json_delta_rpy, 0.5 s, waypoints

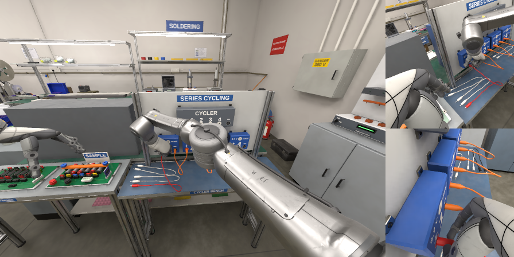R 753 120 894, 47 24 -85, -14 -93 -34, 2, tips 17 37 122, 19 62 123, 7 48 67, -11 47 60. L 513 401 1059, -12 -32 -94, -94 34 1, 104, tips 9 10 133, 25 -112 135, 6 -113 135, -11 -113 131. Base. Camera 145 -4 1340, 90 -7 -44, -8 -100 0

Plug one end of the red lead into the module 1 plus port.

{"right": {"position": {"x": -11.6, "y": -2.1, "z": 9.5}, "rotation": {"roll": 0.0, "pitch": 0.2, "yaw": 0.0}, "grip": 0.10, "thumb": {"thumb_x": -1.2, "thumb_y": -6.3, "thumb_z": -0.5}, "index": {"index_x": -1.1, "index_y": 8.1, "index_z": -0.3}, "middle": {"middle_x": 0.0, "middle_y": -1.0, "middle_z": 6.0}, "ring": {"ring_x": 0.0, "ring_y": -2.0, "ring_z": 5.0}}, "left": {"position": {"x": -0.3, "y": 0.2, "z": 0.1}}, "base": {"forward": 0.2, "left": 0.0, "turn_left": 0.0}}
